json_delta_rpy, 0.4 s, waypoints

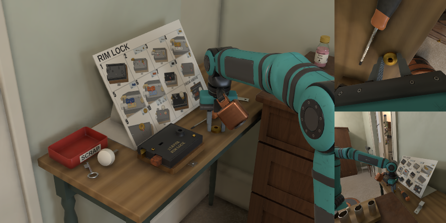R 783 -102 14, 0 0 -100, -41 -91 0, 32. Base. Camera -200 497 725, 79 -35 -50, -40 -92 1

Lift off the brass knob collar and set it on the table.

{"arm": {"position": {"x": 0.0, "y": 0.1, "z": 0.2}, "rotation": {"roll": 0.3, "pitch": -0.3, "yaw": 0.2}, "grip": 0.44}, "base": {"forward": 0.0, "left": -0.2, "turn_left": 0.0}}
